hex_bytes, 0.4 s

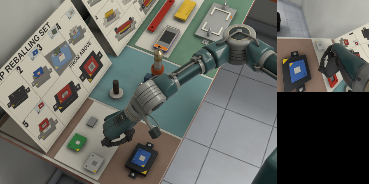R -64 1078 567, -1 100 1, -95 0 -31, 4, tips 18 33 106, 18 60 108, 6 45 64, -10 42 58, -22 42 52. Base. Camera 1900, 0 82 58, 100 0 0

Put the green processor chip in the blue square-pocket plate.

97A63D7F87FE810DEAFEE800800800800800800800800800800800800800800800800800800
